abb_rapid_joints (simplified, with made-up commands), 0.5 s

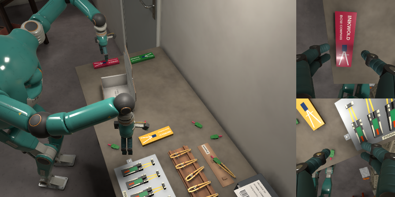R joints 108 53 -52 48 77 -106 104, 666 -308 133, 0 0 -100, 7 -100 0, 63, tips 0 -41 146, 12 39 147, -12 40 147. L joints 102 102 -76 123 -80 80 -21, 419 348 67, 0 0 -100, 41 -91 0, 64, tips 0 41 145, 12 -39 146, -12 -40 146. Torso joints 381. Base. Camera 805 -866 986, -7 69 -72, 100 9 -1
T_ROB_R: MoveAbsJ [107.9,52.9,-52.0,47.8,77.2,-105.7,103.6], v10, fine, tool0;
T_ROB_R: g_MoveTo 63.1;
T_ROB_R: Set_thumb [0.0,-40.6,145.6];
T_ROB_R: Set_index [11.5,39.5,146.6];
T_ROB_R: Set_middle [-11.5,39.5,146.6];
T_ROB_L: MoveAbsJ [101.9,101.5,-76.5,122.5,-80.4,79.6,-21.1], v10, fine, tool0;
T_ROB_L: g_MoveTo 63.5;
T_ROB_L: Set_thumb [0.0,41.0,145.3];
T_ROB_L: Set_index [11.5,-39.5,146.4];
T_ROB_L: Set_middle [-11.5,-39.8,146.1];
Set_torso [381.5];
Set_base [0.0,0.0,0.0];

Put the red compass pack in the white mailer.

T_ROB_R: MoveAbsJ [107.9,52.9,-52.0,47.8,77.2,-105.6,103.6], v10, fine, tool0;
T_ROB_R: g_MoveTo 63.6;
T_ROB_R: Set_thumb [0.0,-41.0,145.7];
T_ROB_R: Set_index [11.5,39.9,145.8];
T_ROB_R: Set_middle [-11.5,39.6,146.7];
T_ROB_L: MoveAbsJ [96.7,99.1,-78.9,121.9,-85.1,73.7,-20.4], v100, fine, tool0;
T_ROB_L: g_MoveTo 63.8;
T_ROB_L: Set_thumb [0.0,41.3,145.3];
T_ROB_L: Set_index [11.5,-39.9,146.4];
T_ROB_L: Set_middle [-11.5,-40.2,146.2];
Set_base [0.0,-0.1,0.0];
